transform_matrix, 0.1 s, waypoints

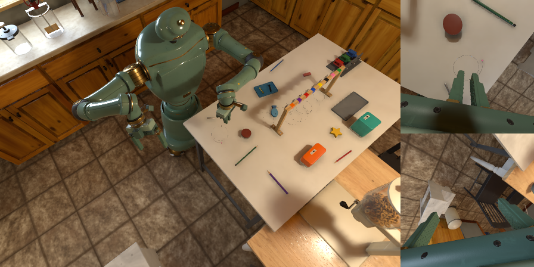R 511 -362 310, 48 -1 -87, 61 73 33, 110. L 531 22 165, 9 2 -100, 34 -94 1, 13. Base. Camera 979 -382 1153, -42 22 -88, 57 82 -6
right matrix: -0.631 0.606 0.484 0.511 0.688 0.726 -0.012 -0.362 -0.359 0.326 -0.875 0.310; gripper: 0.110
left matrix: 0.935 0.344 0.086 0.531 0.343 -0.939 0.017 0.022 0.087 0.013 -0.996 0.165; gripper: 0.013
base: 0.000 0.000 0.000

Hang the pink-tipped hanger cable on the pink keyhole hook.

right matrix: -0.632 0.605 0.484 0.511 0.688 0.726 -0.010 -0.362 -0.358 0.326 -0.875 0.310
left matrix: 0.925 0.377 0.043 0.528 0.377 -0.926 0.004 -0.033 0.042 0.013 -0.999 0.138
